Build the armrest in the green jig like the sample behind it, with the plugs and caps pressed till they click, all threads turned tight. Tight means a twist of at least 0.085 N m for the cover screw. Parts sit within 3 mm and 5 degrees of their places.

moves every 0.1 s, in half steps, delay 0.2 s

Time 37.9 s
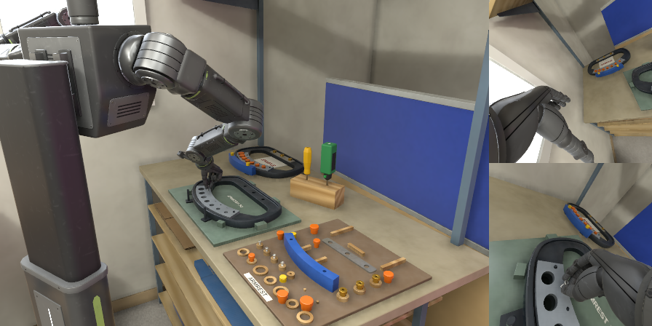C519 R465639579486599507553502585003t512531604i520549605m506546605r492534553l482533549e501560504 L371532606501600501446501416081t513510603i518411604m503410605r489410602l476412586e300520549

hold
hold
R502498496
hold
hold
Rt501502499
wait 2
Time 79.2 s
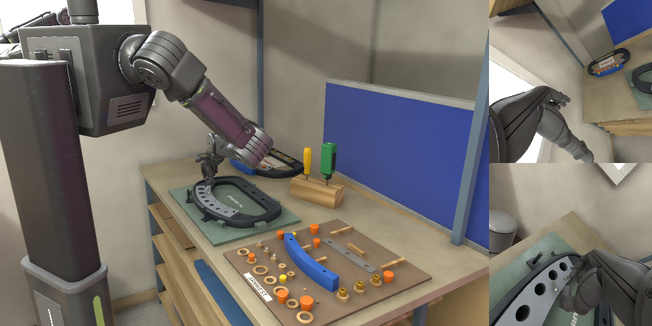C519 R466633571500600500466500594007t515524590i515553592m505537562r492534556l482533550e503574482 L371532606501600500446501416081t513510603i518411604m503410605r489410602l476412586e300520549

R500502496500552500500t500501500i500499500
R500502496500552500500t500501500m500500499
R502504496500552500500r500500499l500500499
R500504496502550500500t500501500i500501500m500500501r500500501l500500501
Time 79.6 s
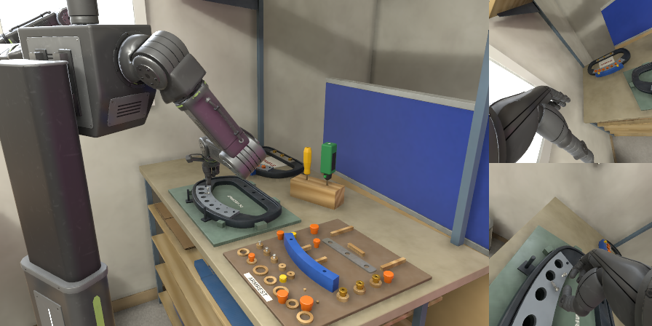C519 R466634571500600500492500600006t514525590i515552591m505537561r492534555l482533549e497579479 L371532606501600501446501416081t513510603i518411604m503410605r489410602l476412586e300520549

R500504496502550500500m500500501e458526494
R500504496500548498500
R502502498500536498500
hold
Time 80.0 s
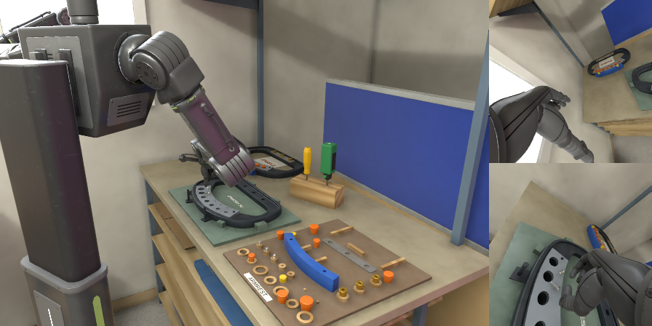C519 R466635571499600500516500599006t515526590i515553591m505536562r492534556l482533550e491583477 L371532606501600501446501416081t513510603i518411604m503410605r489410602l476412586e300520549

hold
hold
hold
hold
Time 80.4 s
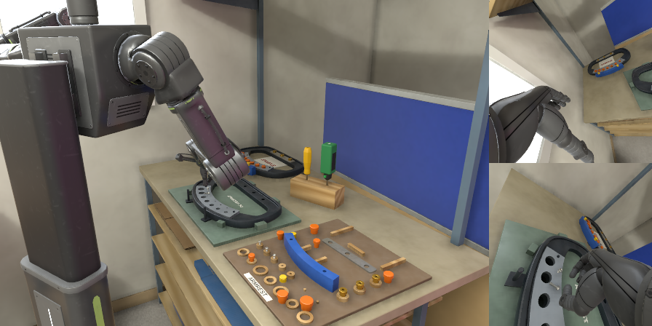C519 R466635571500600500525500597006t515526590i515553591m505536562r492534556l482533550e489585477 L371532606501600501446501416081t513510603i518411604m503410605r489410602l476412586e300520549

R496518498
R492536500500502500500
R492546500
R494544498
R496536498
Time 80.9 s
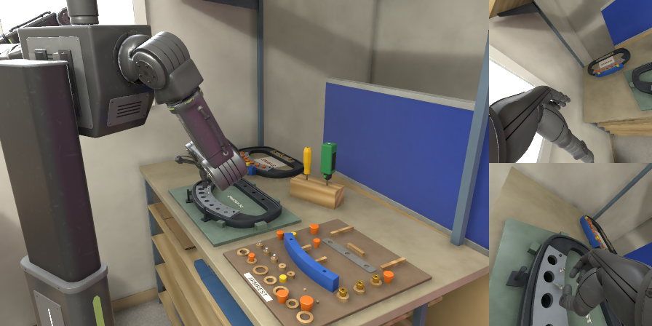C519 R465639571500600500525500597006t515526590i515553591m505536562r492534556l482533550e487585478 L371532606501600501446501416081t513510603i518411604m503410605r489410602l476412586e300520549

R498530498
R500520498
hold
hold
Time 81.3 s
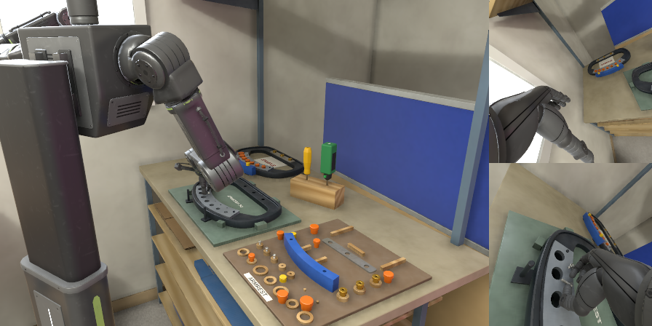C519 R464644571500600500525500597006t515526590i515553591m505536562r492534556l482533550e485586478 L371532606501600501446501416081t513510603i518411604m503410605r489410602l476412586e300520549

hold
Ri500500501
hold
hold
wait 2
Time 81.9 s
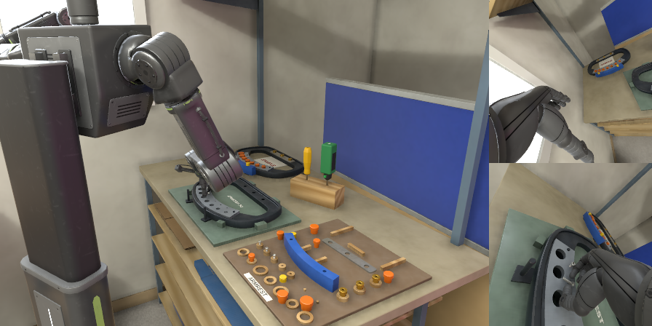C519 R465645571500600500526500597006t515526590i515553592m505536562r492534556l482533550e484586478 L371532606501600501446501416081t513510603i518411604m503410605r489410602l476412586e300520549

R500502498
hold
hold
R498500498
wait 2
Rt500504500i501495500
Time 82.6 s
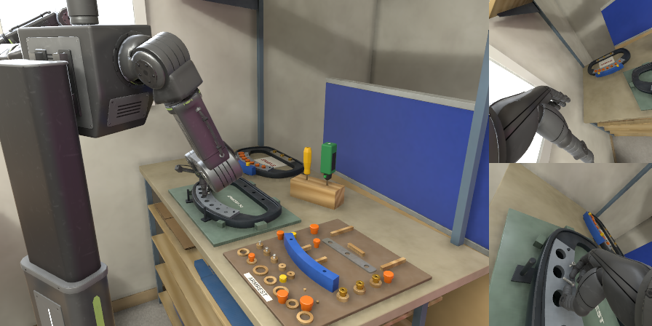C519 R464645571500600500526500597006t515526590i515553592m505536562r492534556l482533550e484586478 L371532606501600501446501416081t513510603i518411604m503410605r489410602l476412586e300520549

hold
Rt500504500i501495500
Rt500503500i501495500
Ri501495500
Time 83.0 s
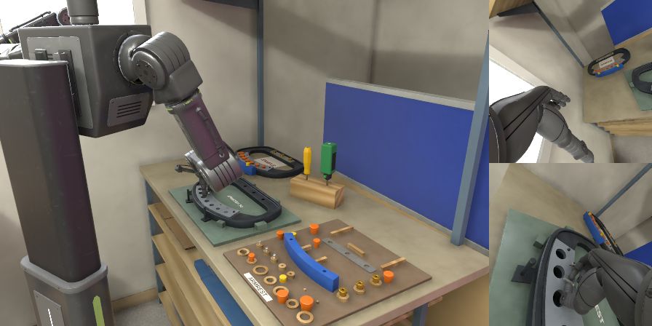C519 R464645571500600500526500597000t515529590i515548592m505536562r492534556l482533550e484586478 L371532606501600501446501416081t513510603i518411604m503410605r489410602l476412586e300520549

Rt500503500i500495499
Rt500503500
Rt500500499i500499499
Rt501503498i501496498m500500498r500500498l500500498
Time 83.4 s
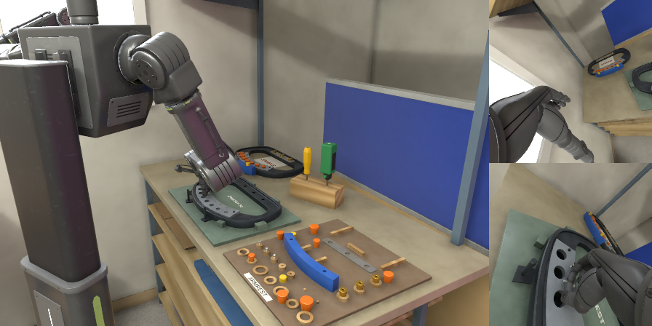C519 R464645571500600500525500597000t514531591i516544592m505536562r492534556l482533550e484586478 L371532606501600501446501416081t513510603i518411604m503410605r489410602l476412586e300520549

R502502498m500500497l501500498
Rt501504498r500500497
Rm500500497l501500498
Rm500500497r500500498
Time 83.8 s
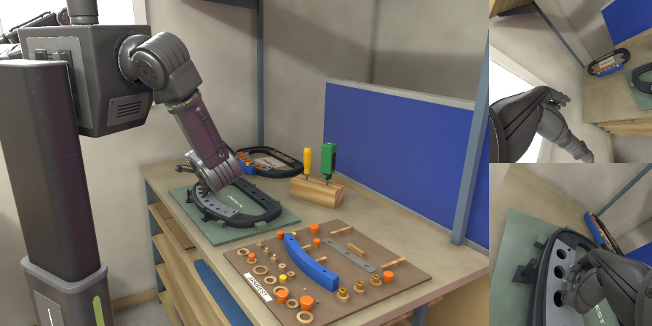C519 R464645571500600500525500597000t515531590i516543591m505537559r492534554l483533548e484586478 L371532606501600501446501416081t513510603i518411604m503410605r489410602l476412586e300520549

Rr500500498l500500498
Rm500500497r500500498l500500498
hold
Rr500500498l500500498
hold
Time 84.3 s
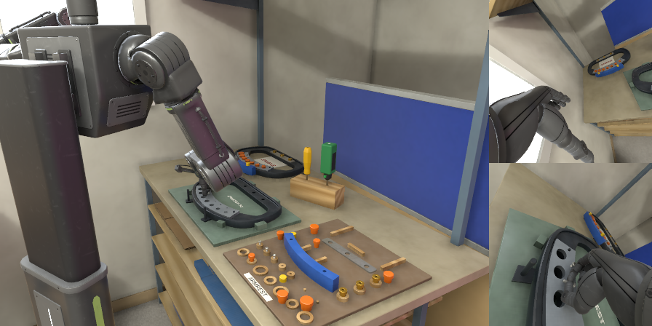C519 R464645571500600500525500597000t515531590i516543591m505537555r492534551l482533546e484586478 L371532606501600501446501416081t513510603i518411604m503410605r489410602l476412586e300520549

hold
Rm500501499r499501499l500501499
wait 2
R500496498 L500500498
R500494496r500501499l500501500
R500488496
R500484496
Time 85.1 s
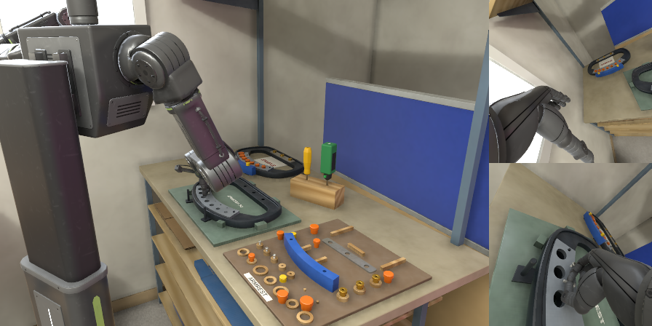C519 R464645571500600500525500597000t515531590i516543592m505538554r491535549l482534544e484586478 L371532606501600501446501416081t513510603i518411604m503410605r489410602l476412586e300520549

R500478498
R502476498
R502474498 L502498496
R502476498
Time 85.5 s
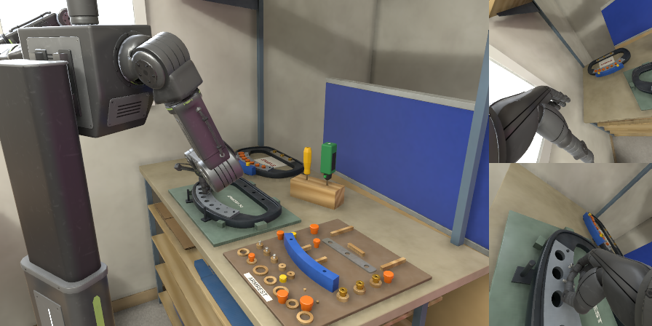C519 R464642571500600500525500597000t515531590i516543592m505538554r491536548l482535544e485586478 L371532606501600501446501416081t513510603i518411604m503410605r489410602l476412586e300520549

R500482498
hold
hold
hold
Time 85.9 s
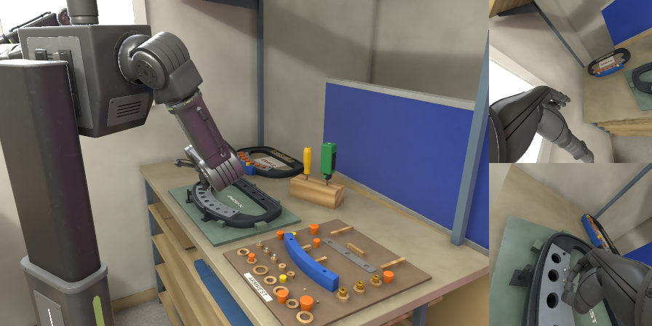C519 R464639571500600500525500597000t515531590i516543592m505538554r491536548l482535544e486586478 L371532606501600501446501416081t513510603i518411604m503410605r489410602l476412586e300520549

hold
R514488503500490500500
R530480507500480502500
R555482518500468502500
R577492525500462502500
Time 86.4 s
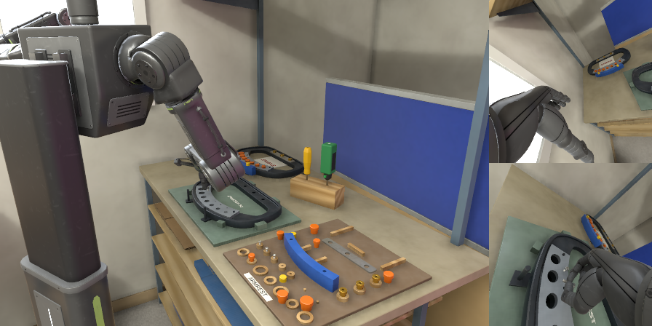C519 R466638572500600500522500598000t515531590i516543592m505538554r491536548l482535544e488585478 L371532606501600501446501416081t513510603i518411604m503410605r489410602l476412586e300520549

R593500532500458500500
R601504534502456500500
R605506534502456500500
R603506534502456500500
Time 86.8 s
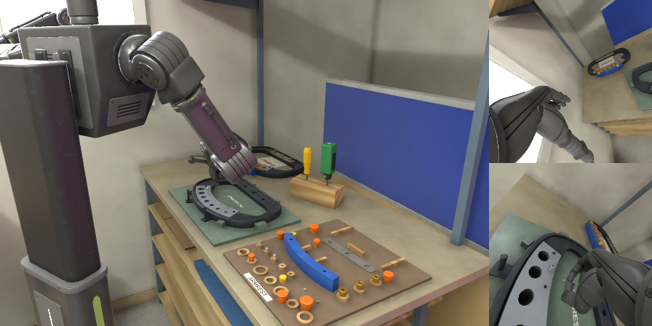C519 R476638575500600499503501600000t515531590i516543592m505538554r491536548l482535544e497578482 L371532606501600501446501416081t513510603i518411604m503410605r489410602l476412586e300520549

R599510534502458500500
R589514529502460500500
R565524522502466500500
R542530514502472500500
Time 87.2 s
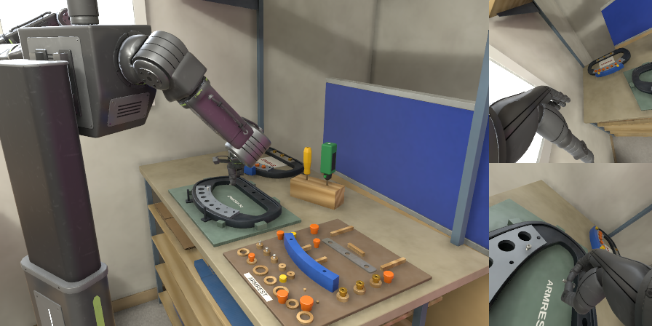C519 R491640581500600499480501598000t515531590i516543592m505538554r491536548l482535544e503570490 L371532606501600501446501416081t513510603i518411604m503410605r489410602l476412586e300520549

R520526505502480500500i500496497
hold
hold
hold
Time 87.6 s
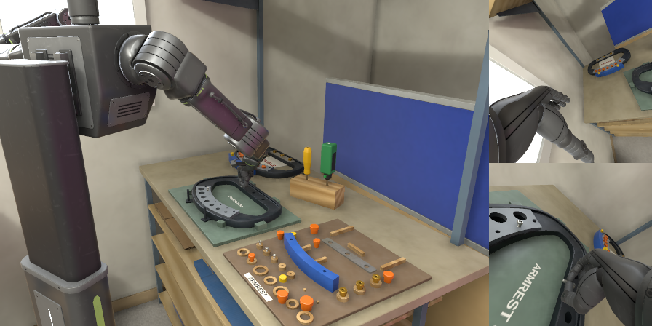C519 R498644584500600500466500594000t515531590i516543592m505538554r491536548l482535544e500568496 L371532606501600501446501416081t513510603i518411604m503410605r489410602l476412586e300520549

R498500498500500500500
hold
hold
R498506498
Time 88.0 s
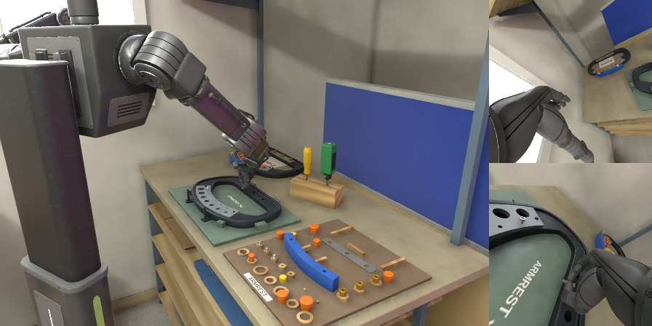C519 R498644584500600500465500594000t515531590i516543591m505538554r491536548l482535544e500568496 L371532606501600501446501416081t513510603i518411604m503410605r489410602l476412586e300520549

R498514498500502500500
R498518498
R500516498
R500514498 L500498496
